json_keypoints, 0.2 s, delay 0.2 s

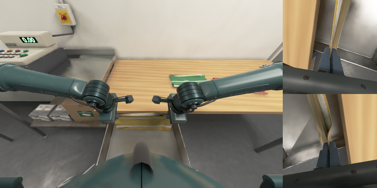R 381 -130 889, 30 4 -95, 95 -1 30, 3. L 379 121 891, 28 -4 -96, -96 1 -28, 3. Base. Head 0 43. Camera 112 0 1283, 73 0 -68, 0 -100 0
{"right": {"points": [344.3, -134.9, 1003.6, 369.8, -129.7, 885.9, 391.5, -129.9, 892.7]}, "left": {"points": [345.7, 125.3, 1006.0, 367.8, 120.8, 887.6, 390.3, 120.6, 894.1]}, "base": [0.0, 0.0, 0.000], "head": [0.001, 0.752]}

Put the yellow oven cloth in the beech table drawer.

{"right": {"points": [364.3, -134.4, 962.4, 392.5, -130.4, 845.4, 411.5, -130.3, 851.7]}, "left": {"points": [363.7, 124.6, 963.7, 387.2, 121.1, 845.4, 411.1, 121.1, 852.8]}, "base": [-0.1, 0.0, 0.000]}
